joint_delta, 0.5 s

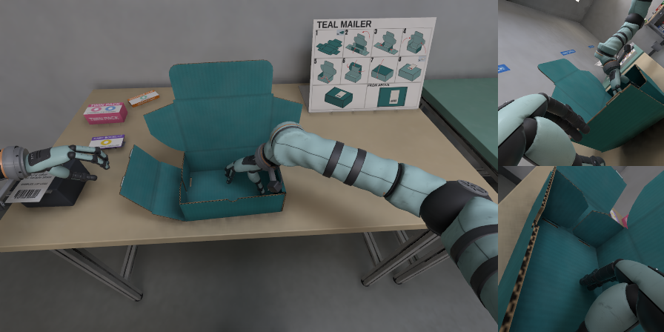R joints 65 33 -60 89 85 -65 14, 508 12 24, -1 0 -100, 41 91 0, 81, tips 12 -10 103, 18 86 105, 4 90 105. L joints 15 59 5 93 145 -80 -45, 469 336 129, 25 -51 -82, -35 74 -57, 30, tips 13 -18 105, 17 -60 106, 3 -61 105. Torso joints 252. Base. Head 0 42. Camera 136 2 526, 66 0 -75, 0 -100 0

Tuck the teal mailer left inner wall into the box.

R485486494478479518481500t500500500i500504499m500500500 L504496494487504494498500i500500500m500500500 B500500500
